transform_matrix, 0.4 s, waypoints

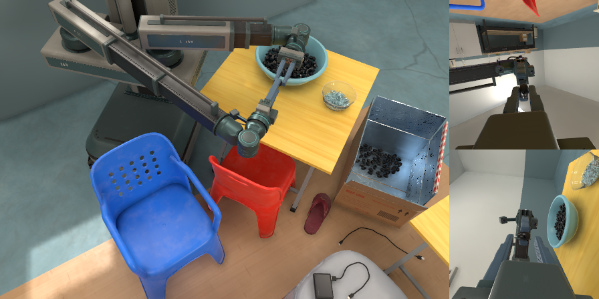R 201 614 808, -99 17 1, -1 0 -100, 38. L 170 621 808, 99 -13 0, 13 99 0, 16. Camera 1040 642 1693, -54 -12 -84, -25 97 2
right matrix: 0.172 -0.005 -0.985 0.201 0.985 0.005 0.172 0.614 0.004 -1.000 0.006 0.808; gripper: 0.038
left matrix: 0.005 0.132 0.991 0.170 0.001 0.991 -0.132 0.621 -1.000 0.002 0.005 0.808; gripper: 0.016

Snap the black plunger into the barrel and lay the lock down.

right matrix: 0.161 -0.007 -0.987 0.258 0.987 0.004 0.161 0.598 0.002 -1.000 0.008 0.808
left matrix: -0.159 0.077 0.984 0.170 -0.007 0.997 -0.080 0.621 -0.987 -0.020 -0.158 0.769; gripper: 0.013
